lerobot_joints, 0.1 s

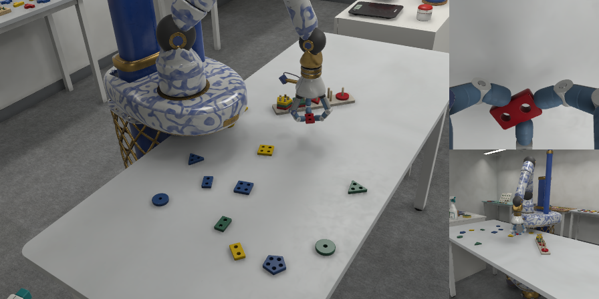R joints -59 37 -18 123 26 24 -54, 334 260 61, 0 -1 -100, 26 96 -1, 27, tips 0 -23 132, 17 9 130, -19 11 131. Torso joints 537. Base. Camera 1133 -716 833, -64 51 -57, 66 75 -7
{"j1.pos": -59.2, "j2.pos": 37.3, "j3.pos": -18.0, "j4.pos": 122.6, "j5.pos": 26.0, "j6.pos": 24.2, "j7.pos": -54.1, "grip.pos": 19, "thumb_x.pos": 0.0, "thumb_y.pos": -22.8, "thumb_z.pos": 132.1, "index_x.pos": 16.9, "index_y.pos": 9.4, "index_z.pos": 130.2, "middle_x.pos": -19.2, "middle_y.pos": 11.3, "middle_z.pos": 130.9, "t1.pos": 537.3, "forward.pos": 0.0, "left.pos": 0.0, "turn_left.pos": 0.0}

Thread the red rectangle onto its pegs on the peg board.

{"j1.pos": -65.9, "j2.pos": 39.0, "j3.pos": -17.7, "j4.pos": 118.2, "j5.pos": 25.6, "j6.pos": 26.4, "j7.pos": -49.9, "grip.pos": 8, "thumb_x.pos": 0.0, "thumb_y.pos": -17.6, "thumb_z.pos": 129.0, "index_x.pos": 15.0, "index_y.pos": 8.5, "index_z.pos": 129.3, "middle_x.pos": -15.0, "middle_y.pos": 5.8, "middle_z.pos": 128.3, "t1.pos": 536.8, "forward.pos": -0.1, "left.pos": 0.0, "turn_left.pos": 0.0}
